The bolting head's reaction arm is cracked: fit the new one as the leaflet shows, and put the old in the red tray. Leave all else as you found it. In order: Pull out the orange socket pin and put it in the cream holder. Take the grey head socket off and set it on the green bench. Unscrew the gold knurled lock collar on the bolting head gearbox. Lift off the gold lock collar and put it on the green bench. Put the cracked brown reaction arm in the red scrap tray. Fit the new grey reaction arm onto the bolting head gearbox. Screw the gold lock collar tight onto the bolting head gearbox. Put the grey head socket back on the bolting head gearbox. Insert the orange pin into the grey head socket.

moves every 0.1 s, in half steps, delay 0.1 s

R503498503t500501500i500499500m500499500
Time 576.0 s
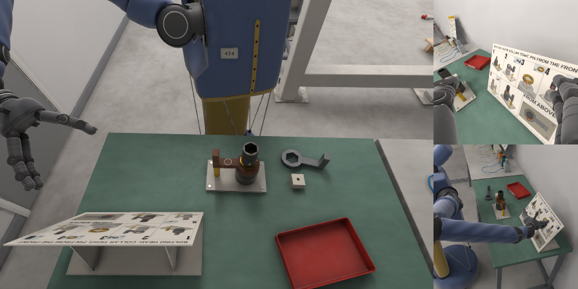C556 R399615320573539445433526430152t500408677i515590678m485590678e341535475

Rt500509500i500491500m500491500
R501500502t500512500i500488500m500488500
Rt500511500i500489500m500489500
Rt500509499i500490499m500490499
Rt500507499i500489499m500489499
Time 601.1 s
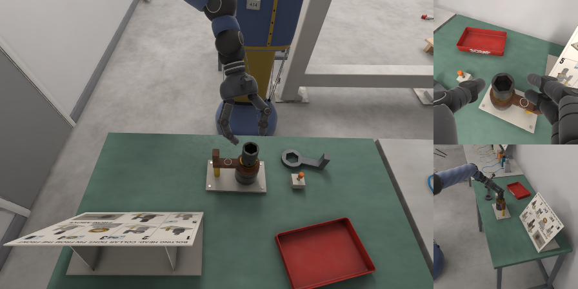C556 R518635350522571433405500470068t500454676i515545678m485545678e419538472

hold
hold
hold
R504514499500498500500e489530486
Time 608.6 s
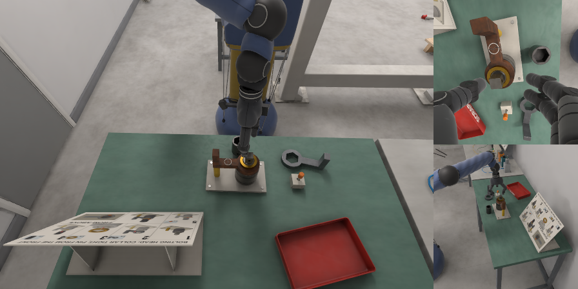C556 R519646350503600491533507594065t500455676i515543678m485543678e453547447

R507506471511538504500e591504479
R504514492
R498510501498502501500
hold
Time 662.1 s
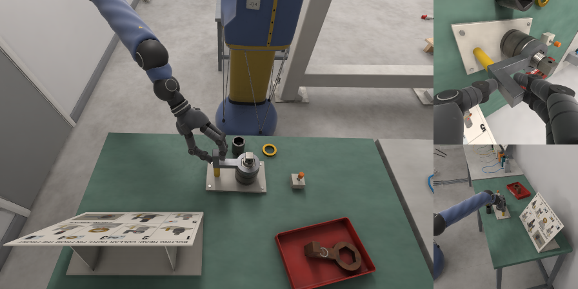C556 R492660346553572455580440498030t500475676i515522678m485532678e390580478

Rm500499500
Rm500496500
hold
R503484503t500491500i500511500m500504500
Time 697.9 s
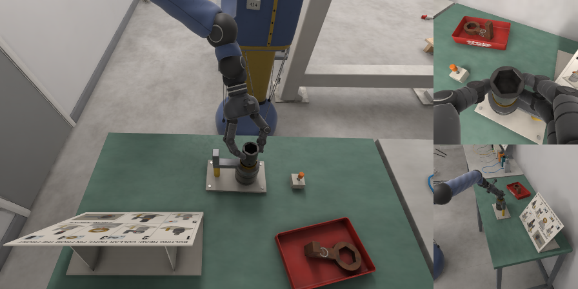C556 R521651346523572434406500467043t500467676i515533678m485533677e418553463

R503498503t500523493i500481495m500481495
Rt500508498i500493499m500493499
Rt500499500i500501500m500501500
Rt500498500i500502500m500502500
Rt500497500i500503500m500503500
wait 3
R501496504t500496500i500504500m500503500
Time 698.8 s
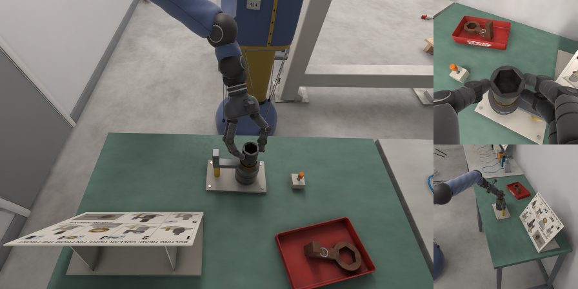C556 R521651346523572434406500467051t500463676i515537678m485537678e418553463

R497482515t500491501i500508500m500508500
R494466528t500504501i500495500m500496500e489480519
R494444538503502500500t500511500i500488500m500488500
R506434539508502501500t500512500i500488500m500488500
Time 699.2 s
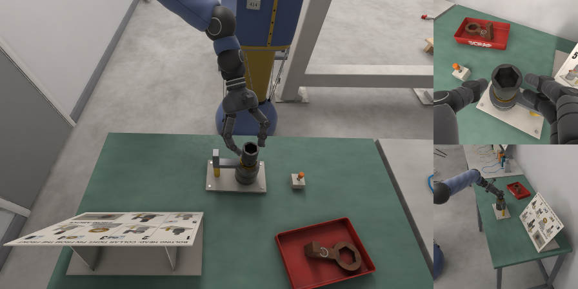C556 R520646350523572434406500467055t500461677i515538678m485539678e416551465

R547438516517504502500t500513500i500487500m500488500
R586452489528508503500t500504499i500497499m500498499
R606478472535512505500t500513496i500489497m500490497e633478429
R605498467535512505500t500501500i500499500m500499500
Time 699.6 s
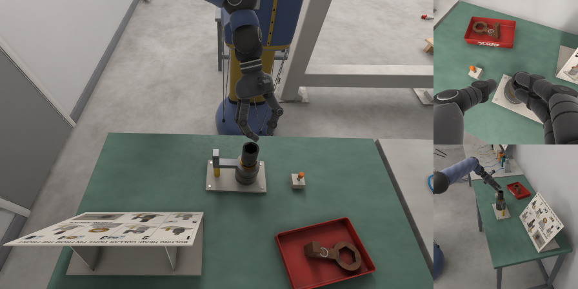C556 R532635351519581445404504471030t500474676i515526678m485527678e427541463

R594514470533514506500t500512497i500491498m500491498
R584520471533514506500t500498502i500500501m500500502
R581530473532512505500t500506499i500495499m500496500
R574538474529512507500t500494502i500503501m500502501
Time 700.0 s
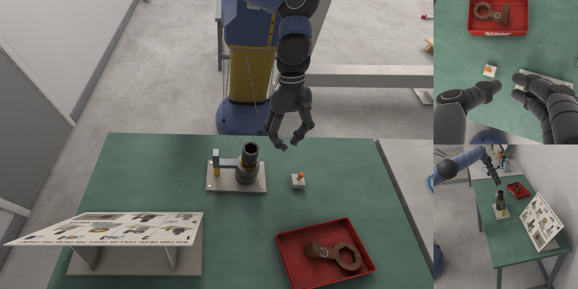C556 R551639345511594467402506482017t500481675i515520677m485521677e458541449

R565548476528512509500i500502501m500501501
R561554477526512507500
R552568481523512507500
R543576486522510508500
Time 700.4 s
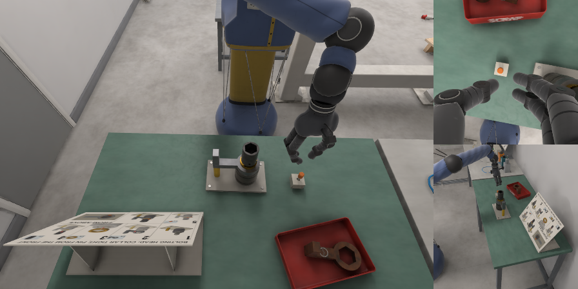C556 R565651339505599488400504492023t500477676i515521678m485522678e490550439

R529568492516508507500
R517556496509506505500
R506540501505502503500
R501526502
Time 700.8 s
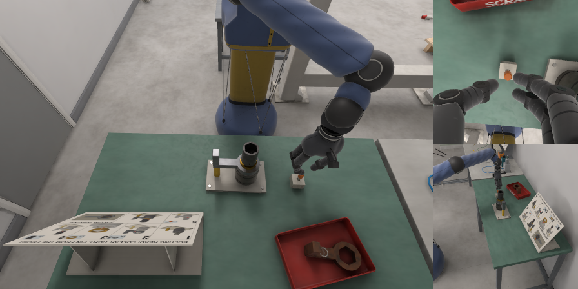C556 R570666338500600500400500498023t500476676i515522678m485522678e512564434

R500510503
hold
hold
hold
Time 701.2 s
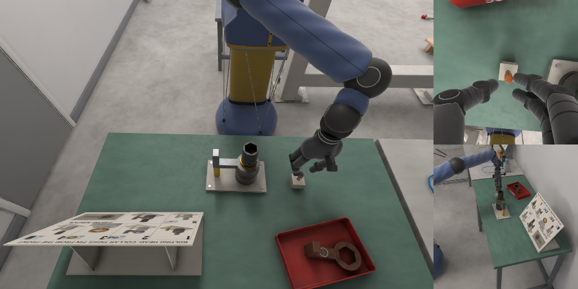C556 R570669338500600500400500498023t500476676i515522678m485522678e514567433

R501498502
R501500502
R500508503
R498518501
R498522501
R500520503t500504500i500496500m500495500
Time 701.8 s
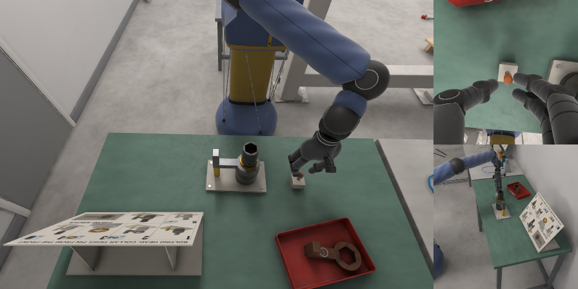C556 R570671337500600500400500498023t500476676i515522678m485522678e513568433

R501518502m500494500
R501516502t500504500i500495500
R501508504t500504500i500495500m500494499
R501500504t500504500i500496500m500494500
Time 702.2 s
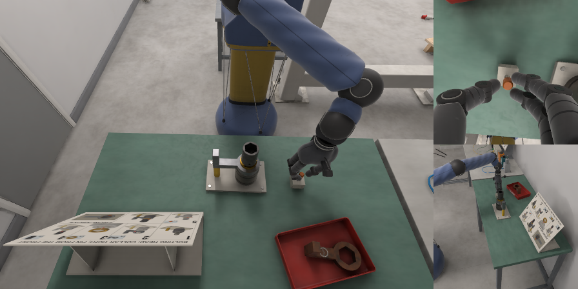C556 R570676337500600500400500498015t500480676i515518678m485518678e513571432

Rt500504500i500495500
Rt500504500i500495500m500495500
Rt500499500i500499500m500494500
Rt500501499i500499499m500498499
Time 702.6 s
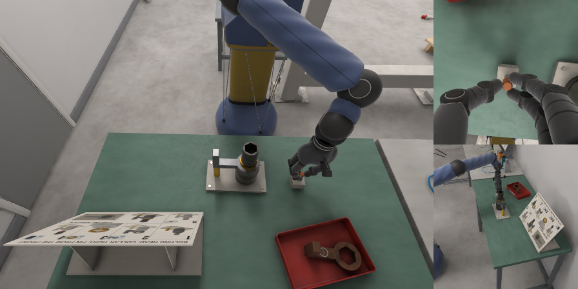C556 R570676337500600500400500498007t500483677i515514678m485512679e512571432

Rt500506498i500496498m500497498
Rt500511496i500493497m500495497
R503494503t500509497i500494498m500495498
R503478503i500493498
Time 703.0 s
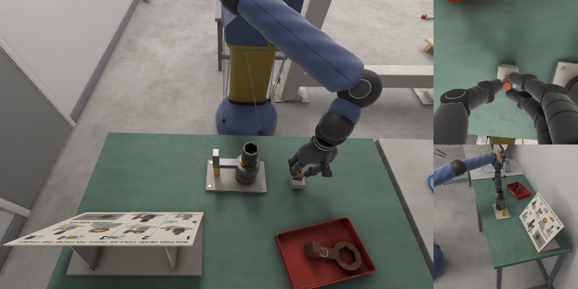C556 R570676337500600500400500498005t500485676i515513678m485511678e512571432

R501458504m500495498
R496444508495496504500t500508497i500492497
R492442512491488508500m500494498
R482456525482476512500e452448513
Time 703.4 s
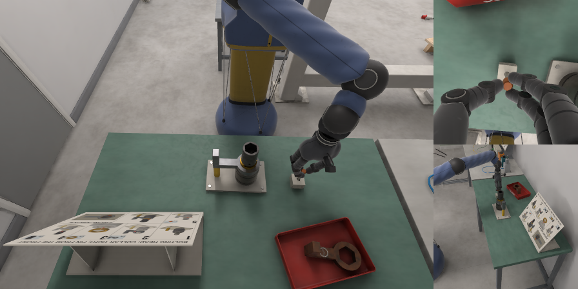C556 R569669338499600499400499497004t500485676i515513678m485510678e512566433

R472472535473466514500e409452511
R466480538469466509500t500509497i500492497e384456516
R466486538467470504500t500511495i500490496m500493497
R467490539465474495500
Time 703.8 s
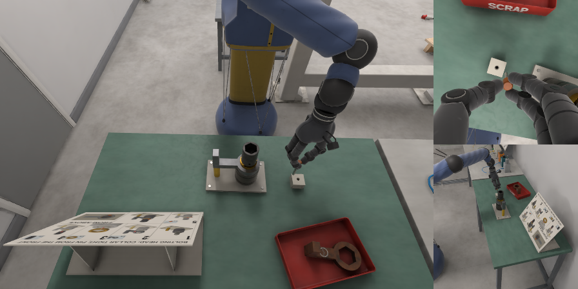C556 R563662343493597479404487476004t500485676i515513678m485510678e493553437

R466492540462478487500
R461494541459486481500t500510496
R461494541457492475500
R463496543456500471500
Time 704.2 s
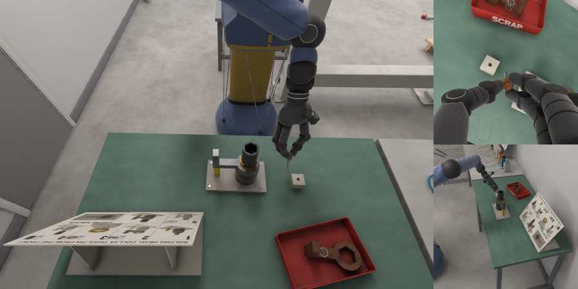C556 R555660351505587451407485465003t500486676i515513678m485510678e463547444

R463500543458506470500
R461502541457510473500
R460502540457514475500
R460504543455518479500
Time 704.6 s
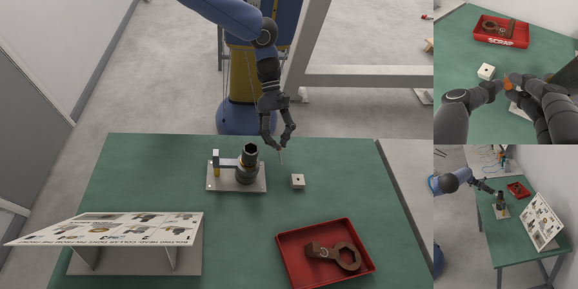C556 R547659359518564425404494472003t500486676i515513678m485510678e437554451

R457504542453522484500e469552494
R454504545453524486500e487556484
R450504546453524492500e491578476
R446508541455524498500
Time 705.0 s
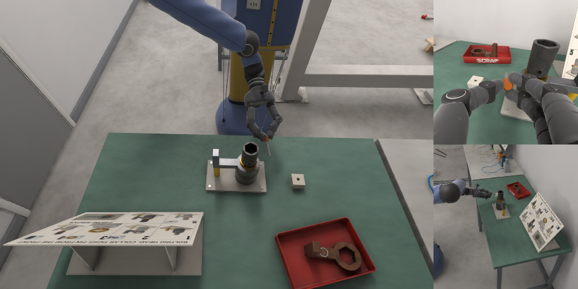C556 R536659368512533406401501488003t500486676i515513678m485510678e429564450

R442508534457524501500
R454506519466518502500
R479500496478510502500
R497498484490506500500
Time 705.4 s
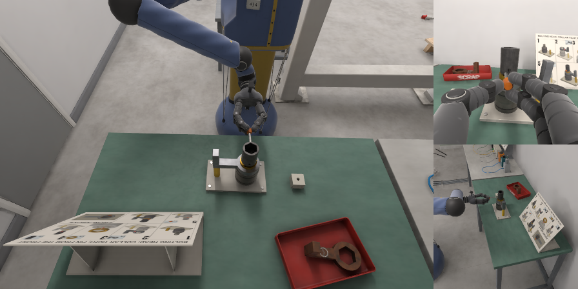C556 R523660375497505400400501503003t500486676i515513678m485510678e425584447

hold
hold
R500498500498502501500
hold
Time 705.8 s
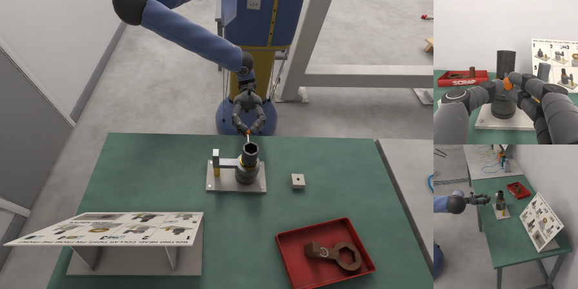C556 R522660373495501400400501505003t500486676i515513678m485510678e427584445

hold
R504500499
R505502496
R506500495
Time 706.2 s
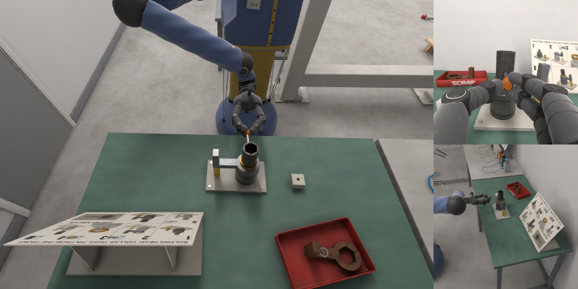C556 R523660372494500400400501506003t500486676i515513678m485510678e427585445

R506500495
R505500493i500489496m500494498
R504498492
R502496490
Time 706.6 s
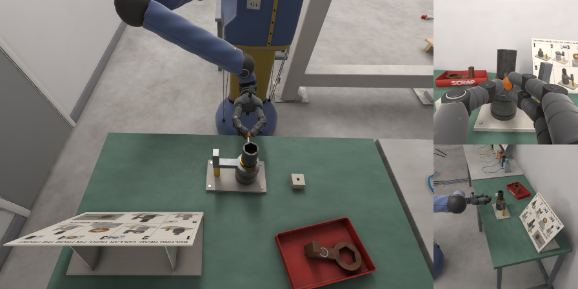C556 R523661371494500400400501506003t500486676i515513678m485510678e429584444

R501496492
hold
hold
hold
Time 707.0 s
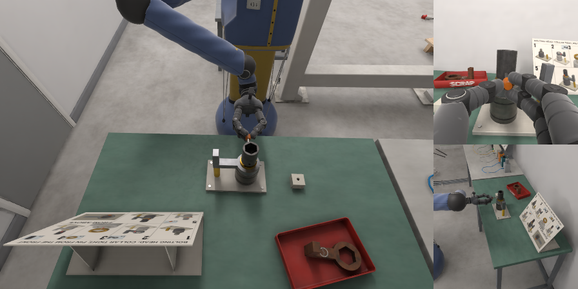C556 R523660368494500400400501506003t500486676i515513678m485510678e431582444

hold
hold
R505498503
hold
hold
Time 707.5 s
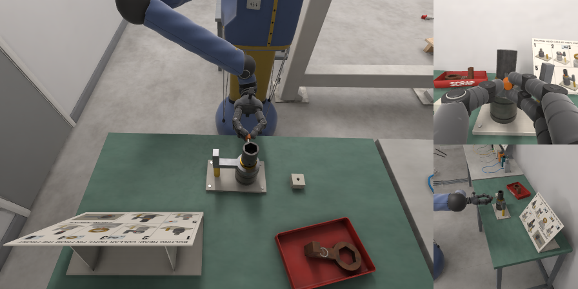C556 R523661369494500400400501506003t500486676i515513678m485510678e431582444

hold
R505498493498502501500t500512495i500487494m500493497
R506500485497504500500t500514494i500486494m500491496
R505500481497502500500
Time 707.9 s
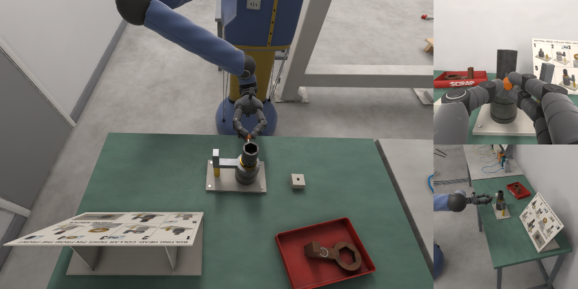C556 R523661368494500400400500506003t500486676i515513678m485510678e431584443

R505498478497502500500
R506496475i500486494m500492497
R501498473
R501496473
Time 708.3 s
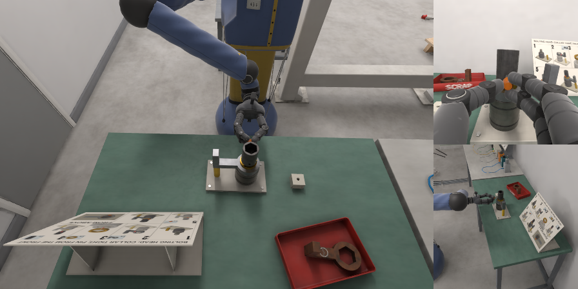C556 R524661362492498400400501508002t500486676i515513678m485509677e434583442

R502498478
R502498480
R502498486
R502498493
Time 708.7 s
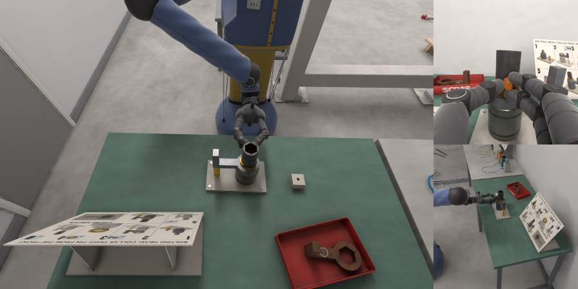C556 R523661357492498400400501508002t500486676i515513678m485508677e440577440

hold
hold
Rt500507497i500492497m500497499
Rt500499500i500499500m500499500
Rt500498500i500501500m500502500
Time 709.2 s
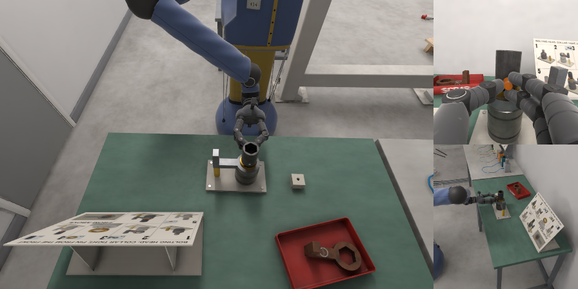C556 R523661356492498400400501508002t500486676i515513678m485508677e441577440

Rt500497500i500503500m500503500
Rt500497500i500504500m500505500
Rt500494500i500506500m500512501
Rt500496501i500506500m500514502
